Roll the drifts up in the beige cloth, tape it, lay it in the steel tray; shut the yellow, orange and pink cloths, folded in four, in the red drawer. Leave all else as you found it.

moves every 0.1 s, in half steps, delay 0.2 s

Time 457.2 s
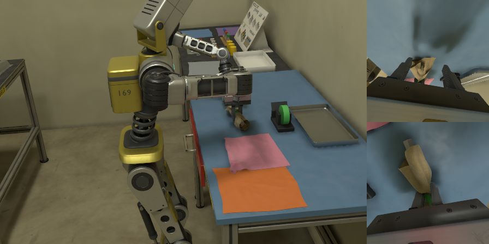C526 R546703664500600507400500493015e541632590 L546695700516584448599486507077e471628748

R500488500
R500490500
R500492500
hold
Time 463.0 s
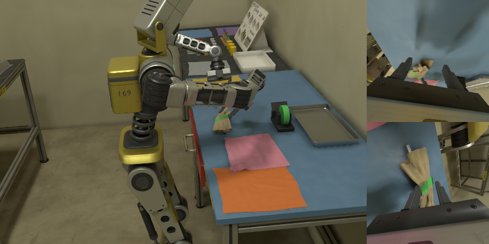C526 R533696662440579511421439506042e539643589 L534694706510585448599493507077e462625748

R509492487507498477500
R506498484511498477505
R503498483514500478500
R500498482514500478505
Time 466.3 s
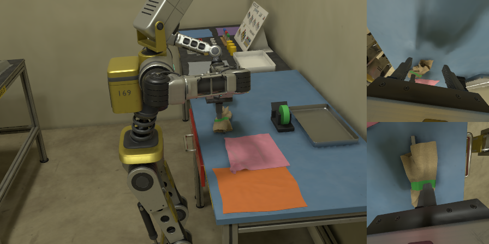C526 R527701665500600504400500493000e540631593 L534694706510585448599493507077e462625748

R500512500
R500514500
R500514500
R500512500
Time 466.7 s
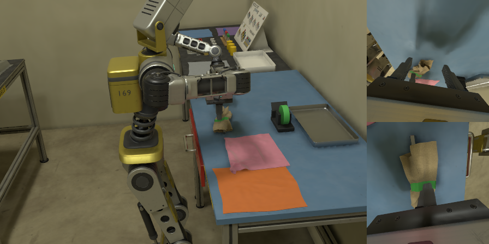C526 R527703665500600504400500493000e539632593 L534694706510585448599493507077e462625748

R500510500
R501516497
Re499498503
hold
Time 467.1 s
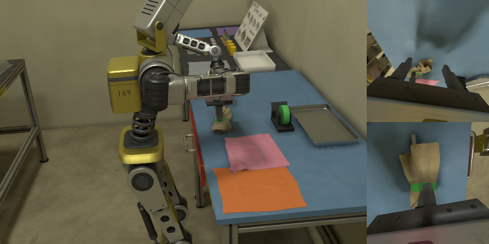C526 R527704665500600504400500493000e539633593 L534694706510585448599493507077e462625748

hold
hold
hold
hold
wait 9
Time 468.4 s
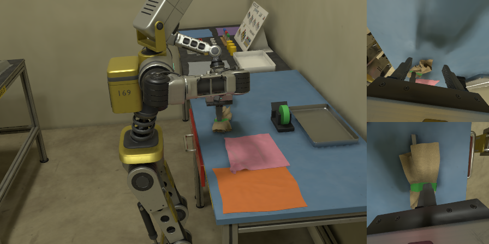C526 R527704665500600504400500493000e539632594 L534694706510585448599493507077e462625748

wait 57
R500504500
R502496499
R504486500
R507478501
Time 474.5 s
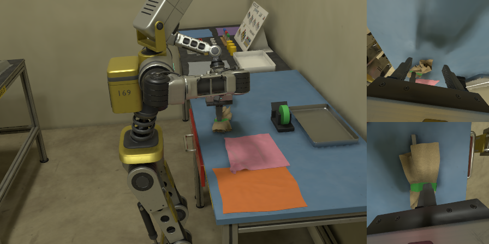C526 R527704665500600504400500493000e539632594 L534694706510585448599493507077e462625748

R513482500
R521492497
R521500497
R514504498
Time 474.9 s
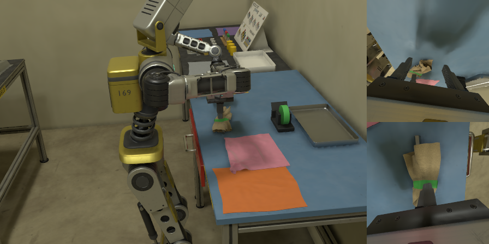C526 R529700665500600504400500493000e540631593 L534694706510585448599493507077e462625748

R508504498
hold
hold
hold
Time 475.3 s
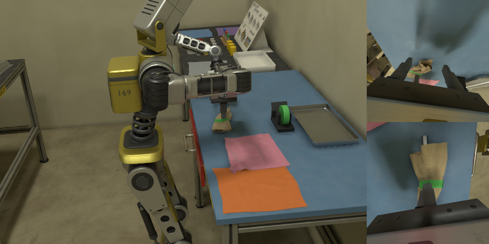C526 R532701664500600504400500493000e540631592 L534694706510585448599493507077e462625748

R498502501
R498504501
R500508500
R500510500
R500512500
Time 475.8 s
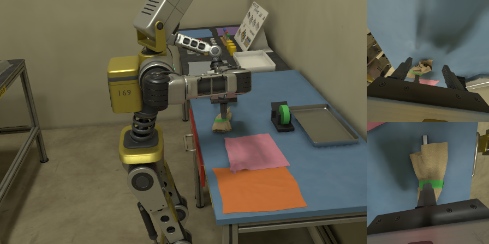C526 R532701664500600504400500493000e540631592 L534694706510585448599493507077e462625748

R500514500
R500514500
R500512500
R500512500
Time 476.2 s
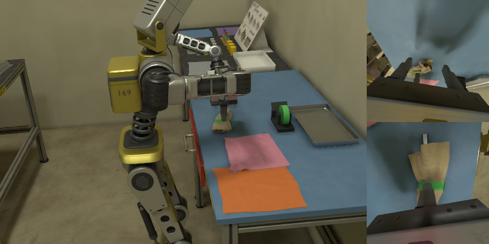C526 R532704664500600504400500493000e540633592 L534694706510585448599493507077e462625748

hold
hold
hold
hold
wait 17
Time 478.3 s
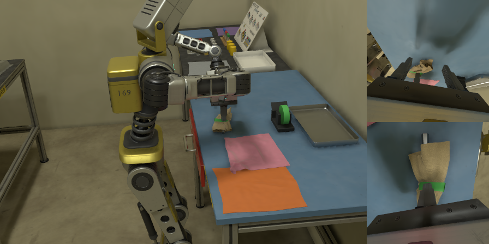C526 R532704665500600504400500493000e540633593 L534694706510585448599493507077e462625748

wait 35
R500494500
R498478496
R498466481
R498464463e517470461
R496472449500502500500
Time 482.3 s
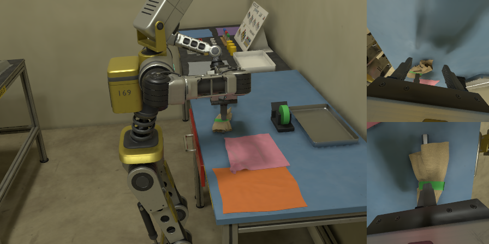C526 R532702664500600503400500493000e540632592 L534694706510585448600493507077e462625748

R495482443503504501500
R496492440504508500500
R495502438506512499500
R495508436507514501500
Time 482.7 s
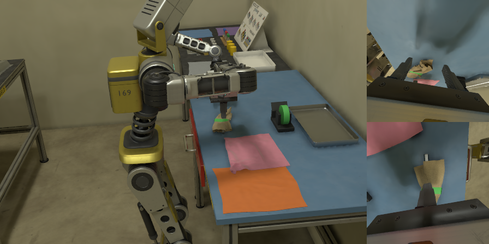C526 R531695653500600505400500495000e545627578 L534694706510585448599493507077e462625748

R495510438505514502500
R494516445503508501500
R494524454503502501500e500502458
R497524466e499504470
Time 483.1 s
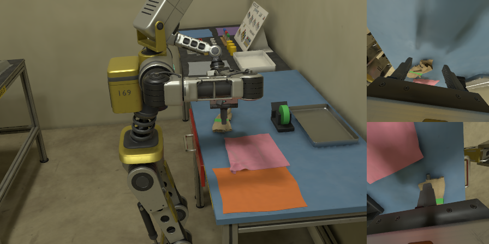C526 R530697640501599510400500505000e546628564 L534694706510585448599493507077e462625748

R500516476
R499508487
hold
hold
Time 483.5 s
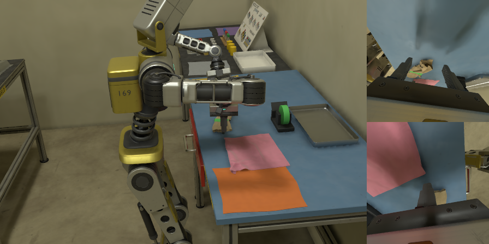C526 R530701633500599511400500505000e546628559 L534694706510585448599493507077e462625748

hold
hold
hold
hold
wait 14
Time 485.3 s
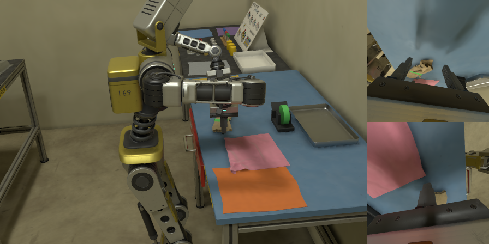C526 R530701633500599511400500505000e546628559 L534694706510585448599493507077e462625748

hold
R500506500
R500512500
R501518502
R501518502
R501516506
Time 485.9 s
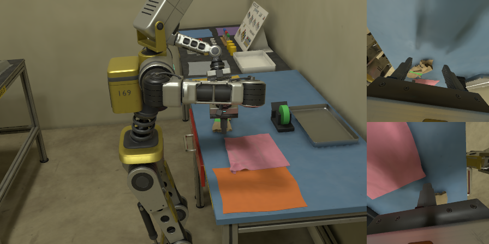C526 R530703633500599511400500505000e546630559 L534694706510585448599493507077e462625748

R501512513
R502506519
R501502522
R499500521
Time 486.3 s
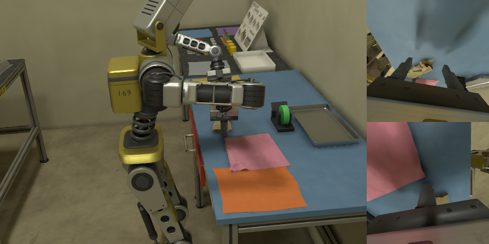C526 R530706635500599511400500505000e546631561 L534694706510585448599493507077e462625748

R500500520
R502500519
R501500517
R500500513
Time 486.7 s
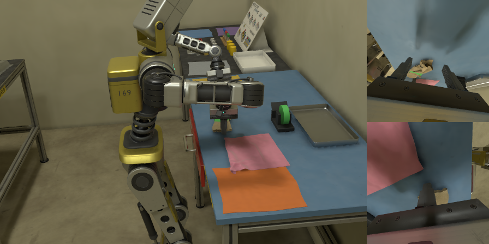C526 R530706640500599511400500505000e546632566 L534694706510585448599493507077e462625748

R500500509
hold
R501500502
hold
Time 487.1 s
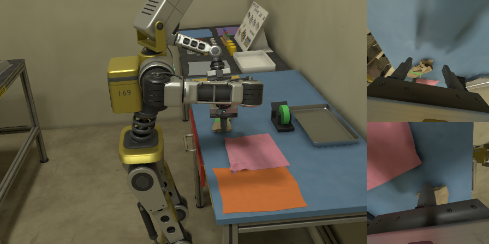C526 R530706642500599511400500505000e546633568 L534694706510585448599493507077e462625748

hold
R499496494 L501500493505502502500
R499492489500500500510 L503498488510506502500
R499488487500502500509 L506496480512508503500
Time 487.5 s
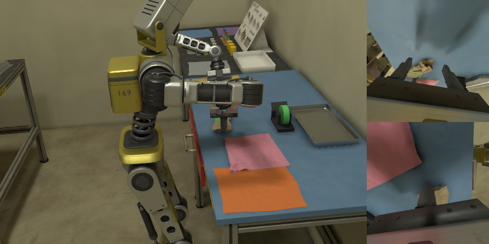C526 R530706641500599511400500505000e546633567 L534694706509586449600493506077e462625748

R497482493500502500521 L506496475517510503503
R496478497 L505496473519510502500
R496476502500500500530 L505496473519510502500
R496476506 L503502474517510503500
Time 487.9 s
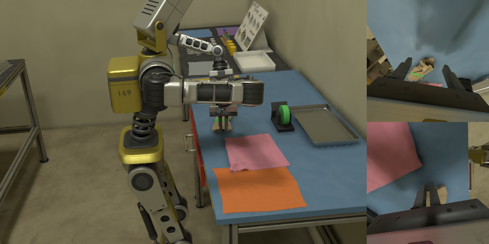C526 R530702640501599511400500506021e546631566 L536694701504591459600495499080e468627748

R496480511500502500532 L503506472514510502500
R496486520504506498500 L502508471512508503500e538502496
R496490524506510499529 L502508471512508503500
R497494526506510499500 L502508471514508502500
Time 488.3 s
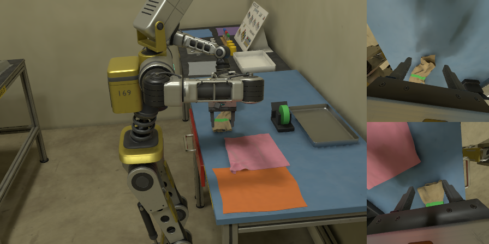C526 R529698642501599512400500508072e546629567 L536694695500595470600498491080e475628747

R498500523504508500500e499500516 L502510471512508503500
R498508519504506500500e499498516 L501516479507506501500
R499514512e498508510 L501520488
R499514507500500500500e498510510 L499520494
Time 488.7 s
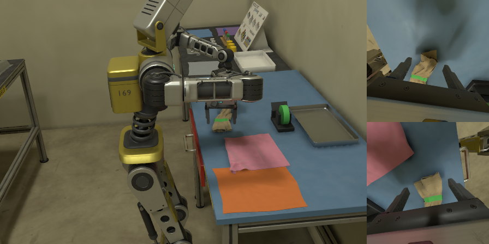C526 R528697647502599515401500513099e546629570 L537696689497597477599500486080e482629746

R499510507 L500514496
L499510498
hold
hold
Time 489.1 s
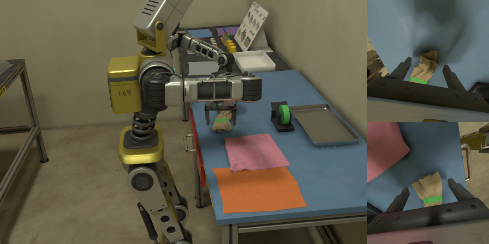C526 R528700648502599515401500514099e546630572 L537700688497597478599500486080e484630745

hold
R500508500 L500506500500500500497
R500516500 L499514498500500500494
R500522500 L501522497
R501524502500500500497 L501524497
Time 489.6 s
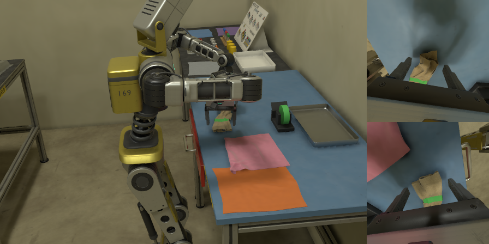C526 R528701648502599516401500514099e546631572 L537701688497597478599500486074e485631745

R499522503 L498522496
R499516503 L501516497
R500508500 L500508500
hold
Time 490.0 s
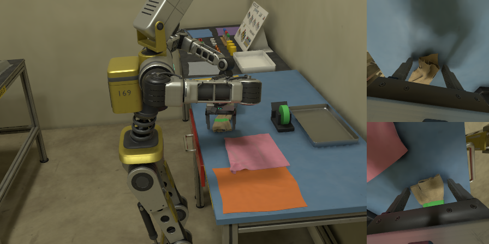C526 R528706649502599515401500514096e545634573 L537706687497597478599500486074e486632744

hold
hold
R500500500500500500495 L500500500501500502495
hold
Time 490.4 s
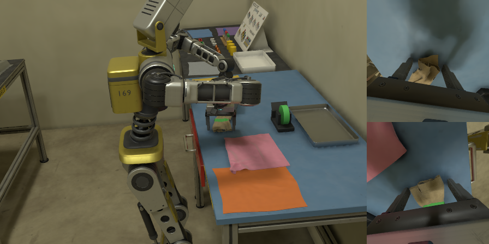C526 R528706649502599516401500514096e545634573 L537706687497597478599500486074e486632744

R500500500500500500495 L502500499500500500496
hold
L500500500
R500500500500500500495 L500500500500500500495
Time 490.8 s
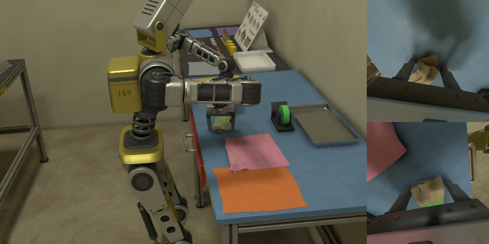C526 R528706649502599516401500514087e545634573 L537706687496597478599500486065e486632744

hold
R500500500500500500495
hold
hold
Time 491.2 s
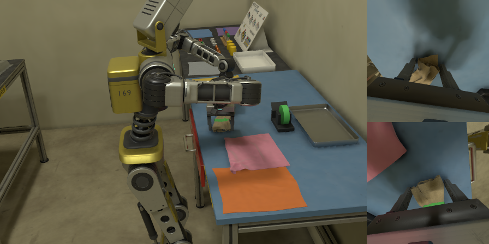C526 R528706649502599516401500514077e545634573 L537706687496597478599500486060e486632744

hold
R500500500500500500495 L500500500500500500495
hold
R500500500500500500495 L500500500500500500496
hold
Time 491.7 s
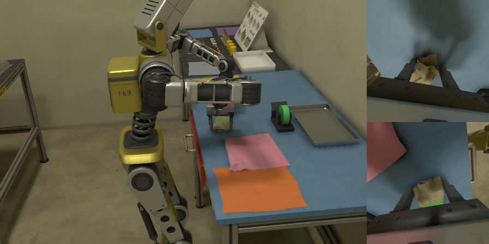C526 R528706649502599516401500514072e545634573 L537706687496597478599500486055e486632744

hold
hold
R500500500500500500495 L500500500500500500495
hold
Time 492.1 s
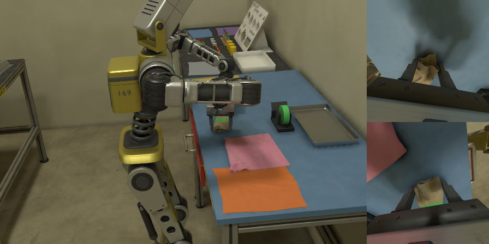C526 R528706649502599516401500514067e545634573 L537706687496597478599500486051e486632744

R500500500500500500495 L500500500500500500497
hold
R500500500500500500495 L500500500500500500495
hold
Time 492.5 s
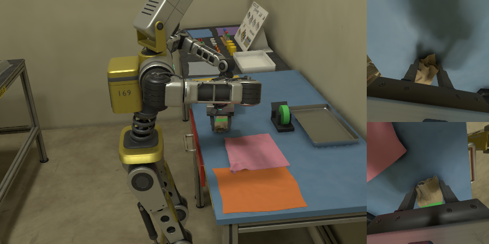C526 R528706649502599516401500514057e545634573 L537706687496597478599500486043e486632744

R500500500500500500495 L500500500500500500497
hold
hold
hold
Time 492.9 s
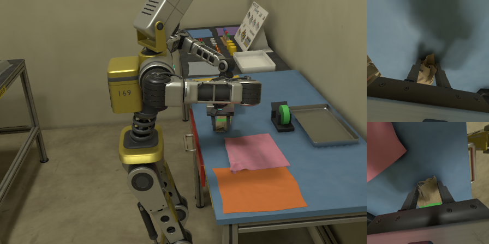C526 R528706649502599516401500514047e545634573 L537706687496597478599500486035e486632744

R500500500500500500495 L500500500500500500495
hold
R500500500500500500495 L500500500500500500497
hold
R500500500500500500495 L500500500500500500495
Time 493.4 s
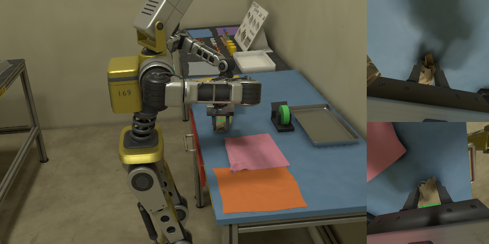C526 R528706649502599516401500514038e545634573 L537706687496597478599500486027e486632744

hold
R501500502500500500495
hold
R500500500
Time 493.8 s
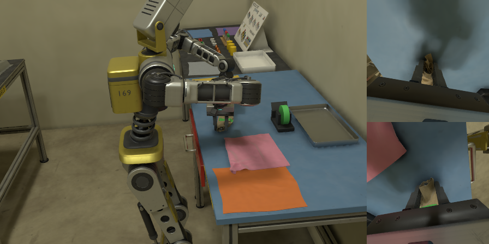C526 R528706649502599516401500514031e545634573 L537706687496597478599500486022e486632744

hold
hold
hold
hold
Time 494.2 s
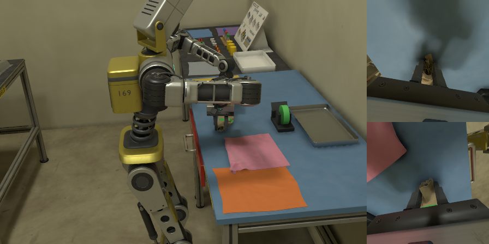C526 R528706649502599516401500514031e545634573 L537706687496597478599500486022e486632744

hold
hold
hold
hold
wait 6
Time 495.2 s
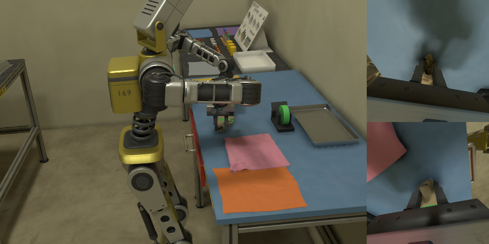C526 R528706649502599516401500514031e545634573 L537706687496597478599500486022e486632744

hold
hold
hold
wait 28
R500500500500500500495 L500500500500500500495
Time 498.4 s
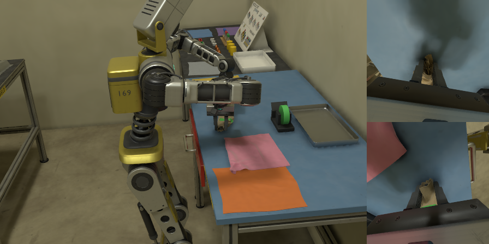C526 R528706649502599516401500514031e545634573 L537706687496597478599500486022e486632744

hold
L500500500500500500497
hold
R501502502500498500495 L500500500500500500495
hold
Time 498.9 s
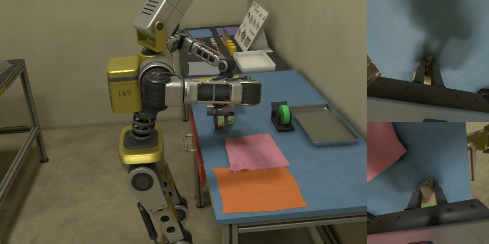C526 R528706648502599516401500514029e545634573 L537706687496598478599500486015e486632744

L500500500500500500497
hold
R500502500500500500495 L499500498500500500497
hold
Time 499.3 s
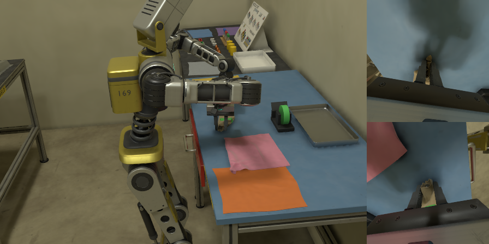C526 R528706648502599516401500514028e545634572 L537706687496598478599501486010e486632744

R501502502500500500504 L502502499
hold
R499502503500500500504
hold
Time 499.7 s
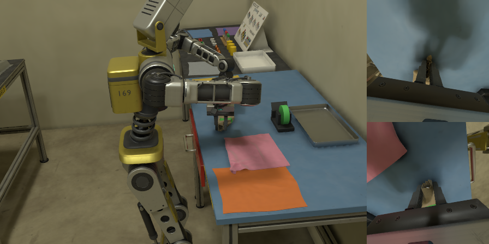C526 R528706648502599515401500514025e545634572 L537706687496598479599500485010e486632744

hold
hold
hold
hold
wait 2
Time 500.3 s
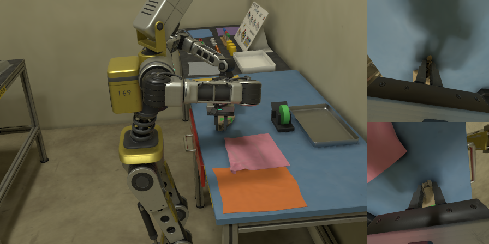C526 R528706648502599515401500515024e545634572 L537706687496598479599500485010e486632744

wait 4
R501500502 L499500498
R501494502 L499492498
R501486502 L501484497
R499478503502498499504 L503476496
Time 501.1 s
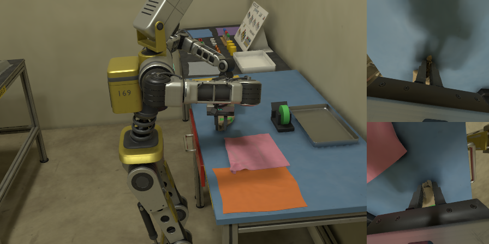C526 R528706648502599515401500515024e545634572 L537706687496598479599501485010e486632744

R501472502 L503470496499498498500
R502470499500498500504 L504466498
R503470496499496498504 L502466499499496498500
R503470496499496498504 L502468499
